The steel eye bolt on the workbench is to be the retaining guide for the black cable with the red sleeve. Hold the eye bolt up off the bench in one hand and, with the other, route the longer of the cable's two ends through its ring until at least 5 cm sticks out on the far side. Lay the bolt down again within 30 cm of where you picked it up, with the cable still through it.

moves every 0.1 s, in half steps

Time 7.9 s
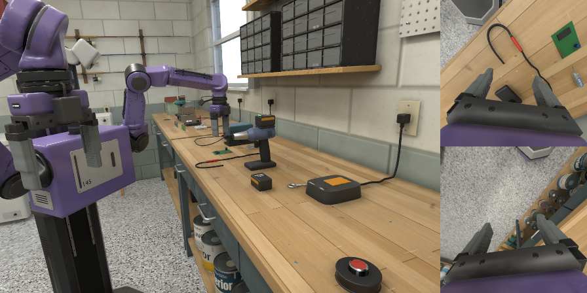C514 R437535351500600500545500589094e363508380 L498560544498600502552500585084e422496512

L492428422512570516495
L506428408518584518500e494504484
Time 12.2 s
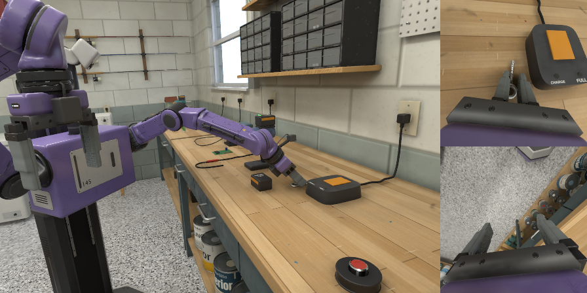C514 R436535351500600500545500589094e363508380 L568594469568573506509500400020e457533500

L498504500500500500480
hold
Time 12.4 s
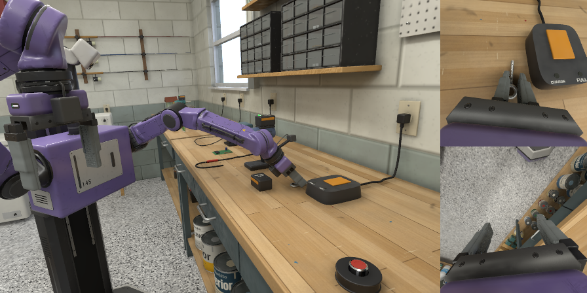C514 R436535351500600500545500589094e363508380 L568594469568573506509500400010e457533500

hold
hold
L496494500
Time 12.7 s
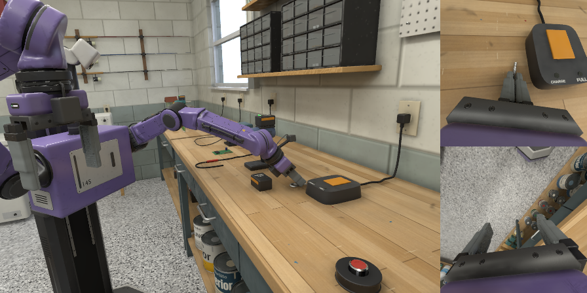C514 R436535351500600500545500589094e363508380 L568594469568573506509500400007e457533500

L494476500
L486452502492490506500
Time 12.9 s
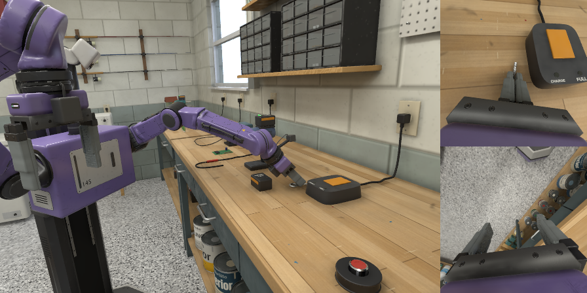C514 R436536351500600500545500589094e363508380 L568594469568573506509500400007e457532500

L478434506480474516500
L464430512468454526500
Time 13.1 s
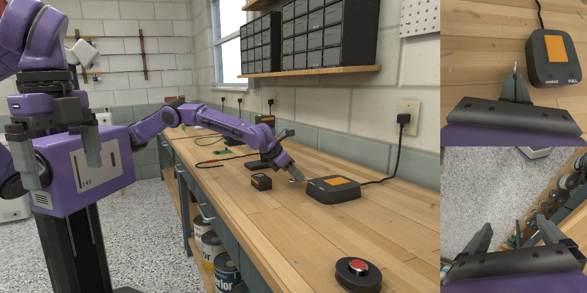C514 R436536351500600500545500589094e363508380 L566588469566575506515496401007e456529501

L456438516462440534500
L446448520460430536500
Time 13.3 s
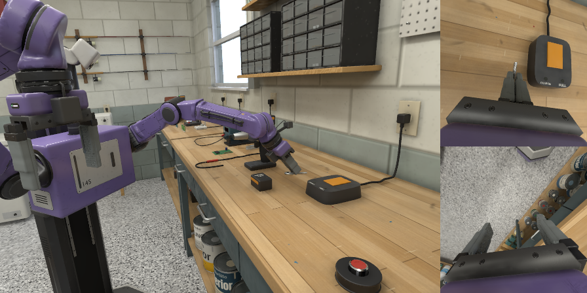C514 R436535351500600500545500589094e363508380 L562582470557582508531487406007e457528504

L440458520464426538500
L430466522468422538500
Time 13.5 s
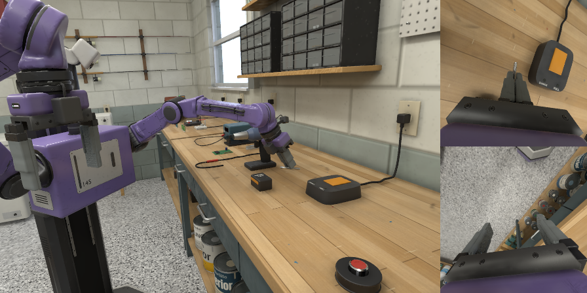C514 R436536351500600500545500589094e363508380 L559579471549587509548482414007e457527505

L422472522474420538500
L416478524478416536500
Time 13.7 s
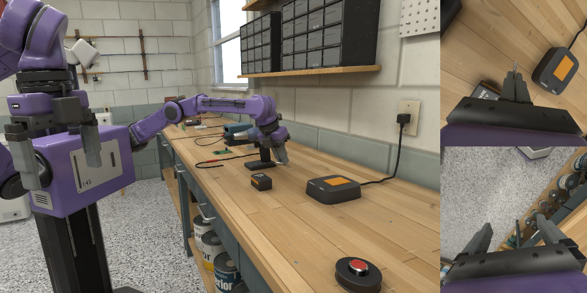C514 R436536351500600500545500589094e363508380 L553576473537592510568481429007e458527506

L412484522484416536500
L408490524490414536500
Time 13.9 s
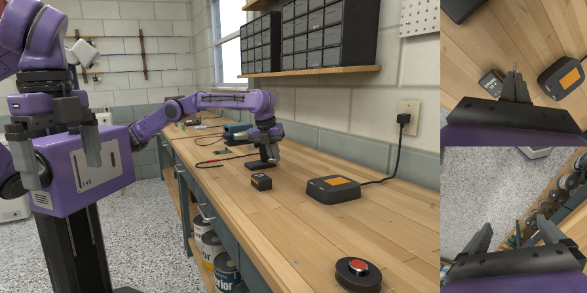C514 R436535351500600500545500589094e363508380 L544574475521597511588486455007e458526507

L406496522496414536500
L404502522502414534500
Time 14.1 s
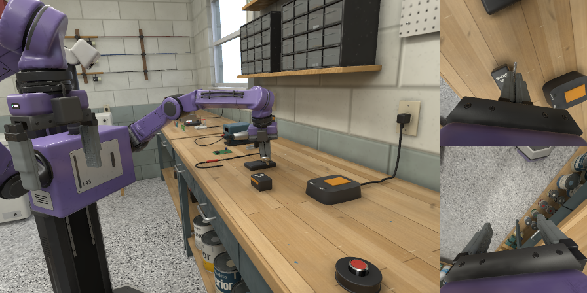C514 R436535351500600500545500589094e363508380 L536573477508599513598495480007e457524508

L404506522508414534500e486480500
L406512520514414534500
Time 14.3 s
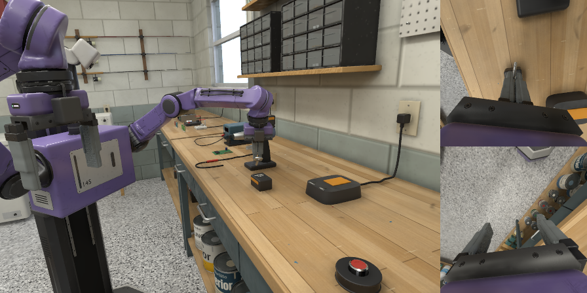C514 R436535351500600500545500589094e363508380 L528574479494599515600505505007e456522509

L408518520518414532500
L412524516524416532500
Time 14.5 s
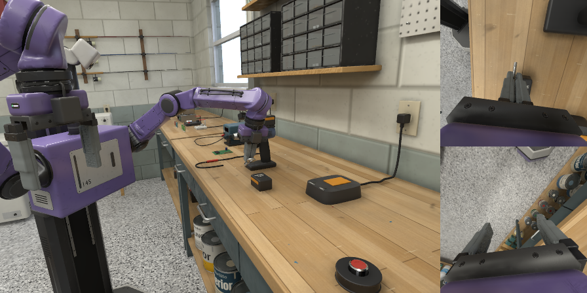C514 R436535351500600500545500589094e363508380 L520575480481597516594513531007e455521508

L416528516530416532500
L422532514534420532500
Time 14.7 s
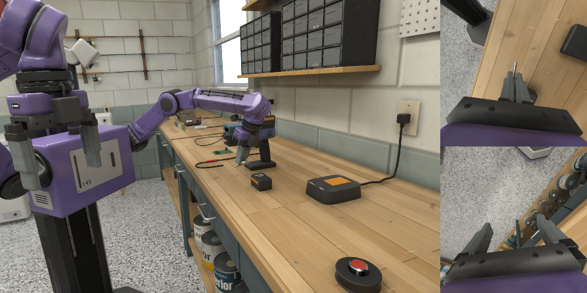C514 R436535351500600500545500589094e363508380 L512577482468593517582518554007e454520508

L430538514540422530500
L438544512546424530500
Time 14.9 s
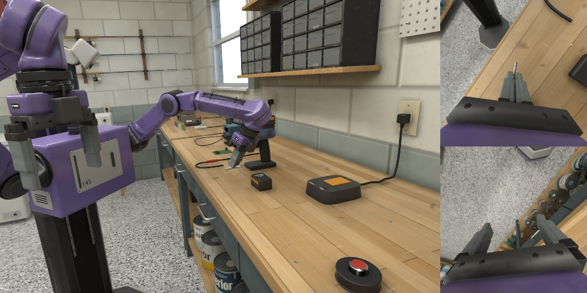C514 R436535351500600500545500589094e363508380 L506580483456588518565518574007e455521508

L446550510550426530500
L458554510544440524500
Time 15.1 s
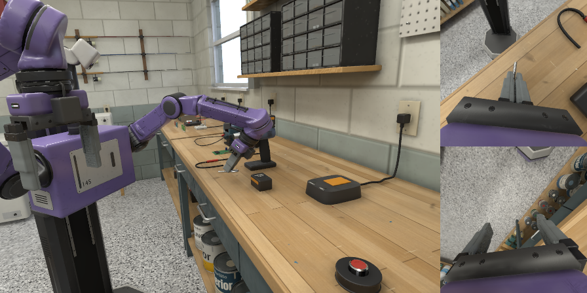C514 R436535351500600500545500589094e363508380 L501584484444580519545511589007e457524508

L468552510530462516500
L478546510516482508500
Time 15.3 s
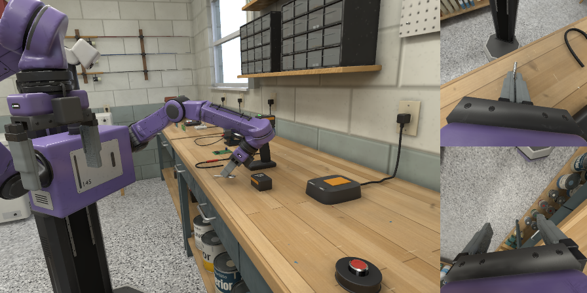C514 R437536351500600500545500589094e363508380 L498589484436575519531503595007e459527508

L486534508
L492522504502498500500
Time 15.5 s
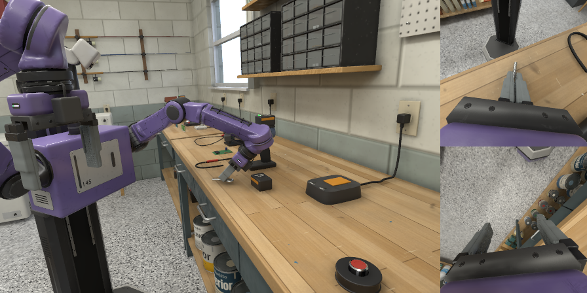C514 R436535351500600500545500589094e363508380 L497593485434573519529501596007e459528508

L498510502
hold
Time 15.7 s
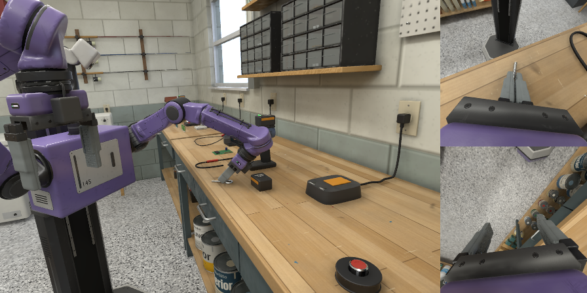C514 R436535351500600500545500589094e363508380 L496594485435573519529500596007e459528507

hold
hold
L500500500500500500520
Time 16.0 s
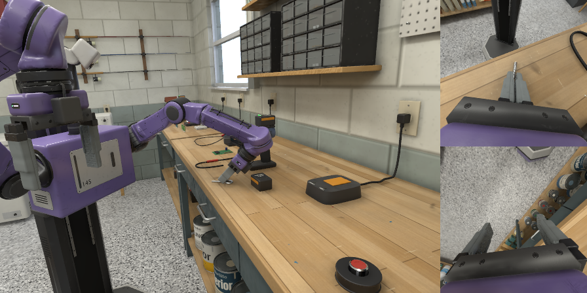C514 R436535351500600500545500589094e363508380 L496594485435573519529500596007e459528507

hold
hold
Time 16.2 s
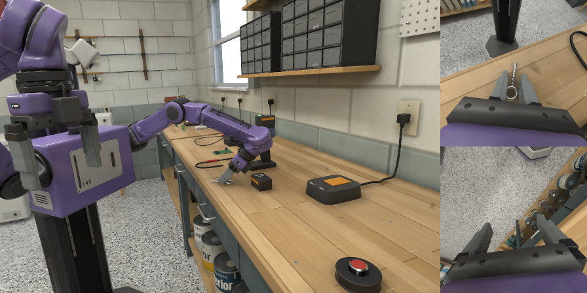C514 R436536351500600500545500589094e363508380 L496594485435573519529500596027e459528507

hold
R502500504500498500500 L500496500
R510504526502486502500 L498486500
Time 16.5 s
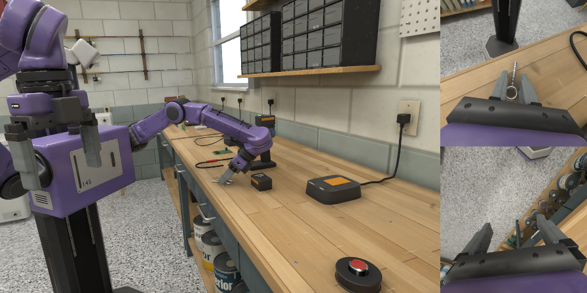C514 R436535351500600500545500589094e363508380 L496594485435573519529500596027e459528507

R520512556502472506496 L496474502
R534518594502452510500 L490460504498494494500
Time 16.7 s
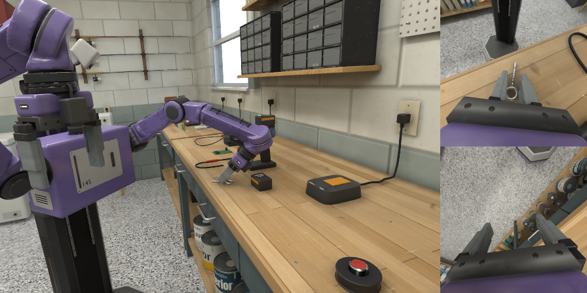C514 R438536355499600501538500592090e363508381 L496592485435573519529500596027e459527508

R543524620502438514500 L484450510498488490533e462442504
R549528634502428516500 L476446514496478482500
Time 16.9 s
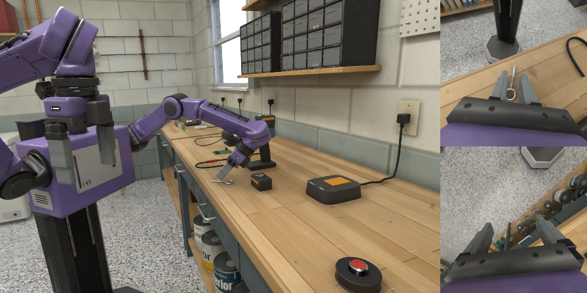C514 R441538364495600501522501598090e366507383 L495588486436575517526500597028e456522508

R549530638502424518496 L472450520494472476500
R549532636500420518500 L468454526494468470500
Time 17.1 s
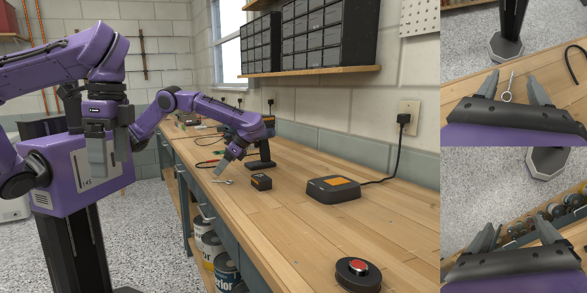C514 R446541376489599499499501600086e371506387 L492584487440579511518500598060e450515509

R551532636498420518500 L468458536496466468500
R551534634496418516500 L468464546500464468500
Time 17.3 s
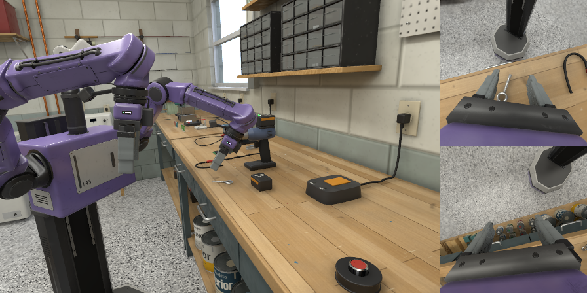C514 R450544388484599495474501597086e377505392 L490580490447585504508501600060e442507510

R553534632494418516495 L470468556500462468500
R553536630490414514500 L474472566502462466500
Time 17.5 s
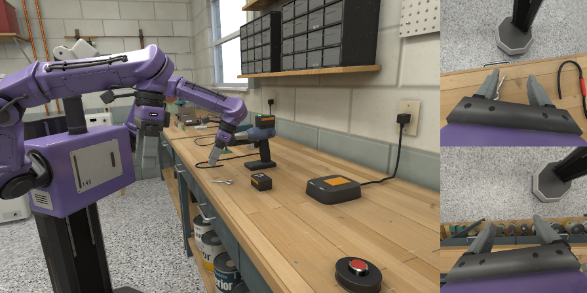C514 R455547400481598489451500587081e383505398 L487577495456590498496500600060e433501511

R555538630488412514500 L478474576504460466500e404450524
R555540628486410512500 L484480588508460466500e410462524
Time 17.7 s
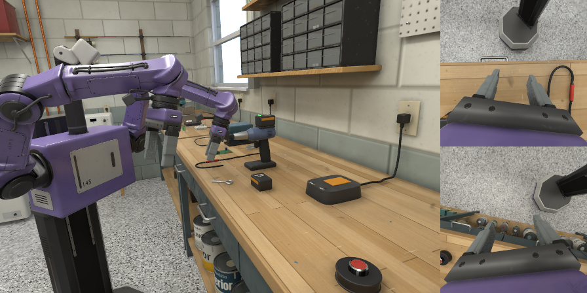C514 R460550411481596481430500571081e389506405 L485575501466594494484501599060e424497512

R557542628484408512496 L492484598510460466500e420472516
R559542624482408508500 L506490608512460466500e432486500
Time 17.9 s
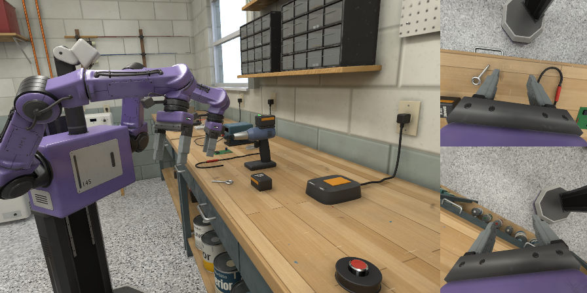C514 R465554423483594471413500549077e394507413 L484573509477597493472501596060e417494514

R559542622480406506500 L518492612514460466500e450494490
R559542616480408502500 L527496616514464470500e478500492
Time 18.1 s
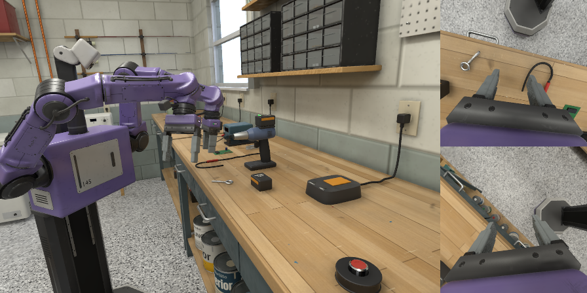C514 R468557431488593464405499530077e398509421 L485573517486599494463501593060e412493514

R558544612480408500496 L537500618514470476500e506500500
R558542606482410496500e530532536 L547506616510482486500e540500520
